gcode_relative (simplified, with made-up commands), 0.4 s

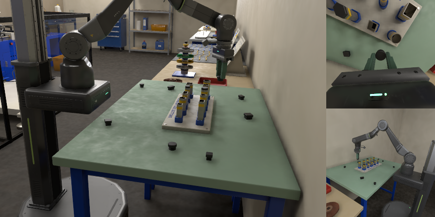R 689 129 142, 0 0 -100, -49 87 0, 30. Base. Camera 664 -1194 431, -16 93 -33, 98 18 3

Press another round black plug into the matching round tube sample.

G91 G1 X-51.9 Y22.8 Z-2.3 A0.0 B0.0 C0.0 S0.1
